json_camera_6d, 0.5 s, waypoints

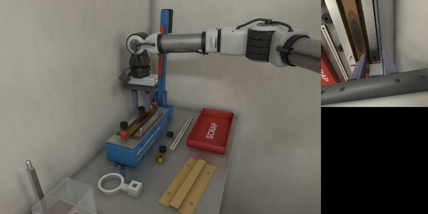R -67 1 769, 0 90 43, -95 -13 27, 34. Base. Camera 428, 0 -90 -43
{"arm": {"position": [-0.067, 0.001, 0.769], "rotation": [-0.298, 0.411, -0.862, -0.955, -0.127, 0.269], "gripper": 0.034}, "base": [0.000, 0.000, 0.000]}

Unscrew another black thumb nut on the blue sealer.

{"arm": {"position": [-0.067, 0.001, 0.769], "rotation": [-0.277, 0.414, -0.867, -0.961, -0.117, 0.251], "gripper": 0.014}, "base": [0.000, 0.000, 0.000]}
